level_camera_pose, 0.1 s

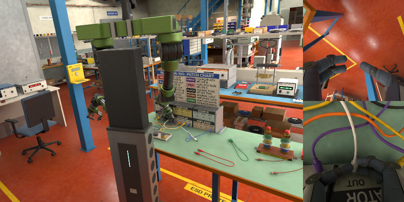R 85 809 1740, 1 98 22, -87 -10 48, 4, tips 0 -9 126, 12 13 130, -12 12 131. L -557 725 1702, -2 96 28, -100 0 -8, 27, tips 0 22 130, 12 -22 131, -12 -21 131. Base. Camera 838, -3 33 94, 100 9 0
R521702685501598522413490548004t500500500i500500500m500500500 L361681676498596528400500492027t500500500i500500500m500500500 B500500500

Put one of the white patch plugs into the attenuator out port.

R523701687502597523413490549000t500518486i500483489m500480487 L361681676498596527400500492027
